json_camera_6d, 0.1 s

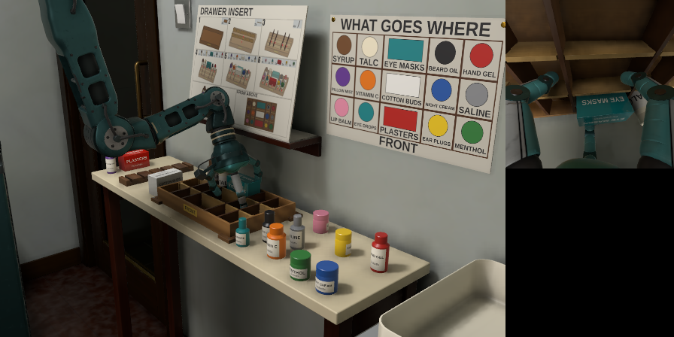R -34 61 1353, 21 78 59, -20 -55 81, 107, tips 0 -62 152, 53 31 152, -53 31 153. Base. Camera 1335, -1 -95 -31
{"arm": {"position": [-0.034, 0.061, 1.353], "rotation": [-0.957, 0.286, -0.046, -0.204, -0.554, 0.807], "gripper": 0.107, "thumb": [0.000, -0.062, 0.152], "index": [0.053, 0.031, 0.152], "middle": [-0.053, 0.031, 0.153]}, "base": [0.000, 0.000, 0.000]}

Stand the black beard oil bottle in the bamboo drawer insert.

{"arm": {"position": [-0.032, 0.059, 1.353], "rotation": [-0.957, 0.286, -0.046, -0.205, -0.554, 0.807], "gripper": 0.107, "thumb": [0.000, -0.062, 0.152], "index": [0.053, 0.030, 0.152], "middle": [-0.053, 0.031, 0.153]}, "base": [0.000, 0.000, 0.000]}
